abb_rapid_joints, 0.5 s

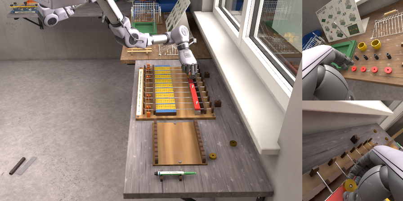R joints 24 -4 55 -37 -94 114, 495 -343 50, 1 0 -100, -33 -94 0, 20, tips 15 29 124, 22 65 125, 5 64 124, -12 43 56, -28 40 51. L joints 1 27 112 22 -75 10, 487 386 190, 0 0 -100, -100 0 0, 96, tips 15 12 123, 26 -105 124, 5 -106 125, -16 -106 122, -40 -102 103. Torso joints 571. Base. Camera -522 -1240 743, 54 65 -53, 76 -65 -1
T_ROB_R: MoveAbsJ [24.2,-3.6,55.1,-37.4,-93.6,113.8], vmax, fine, tool0;
T_ROB_R: g_MoveTo 20.2;
T_ROB_R: Set_thumb [14.8,29.2,124.1];
T_ROB_R: Set_index [22.0,64.6,124.9];
T_ROB_R: Set_middle [5.0,64.1,124.4];
T_ROB_R: Set_ring [-11.8,42.6,55.7];
T_ROB_R: Set_little [-27.7,40.0,50.8];
T_ROB_L: MoveAbsJ [1.5,27.0,112.1,22.5,-74.6,10.0], vmax, fine, tool0;
T_ROB_L: g_MoveTo 96.0;
T_ROB_L: Set_thumb [15.0,12.0,123.1];
T_ROB_L: Set_index [25.9,-105.5,124.4];
T_ROB_L: Set_middle [5.0,-106.2,125.3];
T_ROB_L: Set_ring [-16.1,-106.3,121.7];
T_ROB_L: Set_little [-39.7,-102.0,103.2];
Set_torso [570.9];
Set_base [0.0,0.0,0.0];

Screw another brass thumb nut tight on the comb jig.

T_ROB_R: MoveAbsJ [43.0,0.2,26.3,-15.6,-102.9,154.6], vmax, fine, tool0;
T_ROB_R: g_MoveTo 5.1;
T_ROB_R: Set_thumb [16.9,43.1,120.0];
T_ROB_R: Set_index [21.1,58.0,123.1];
T_ROB_R: Set_middle [5.0,59.3,122.6];
T_ROB_R: Set_ring [-11.6,42.4,55.8];
T_ROB_R: Set_little [-27.3,39.2,51.5];
T_ROB_L: MoveAbsJ [1.3,27.1,112.2,22.6,-74.6,10.1], vmax, fine, tool0;
T_ROB_L: Set_index [25.9,-105.4,124.4];
Set_base [0.0,0.1,0.0];
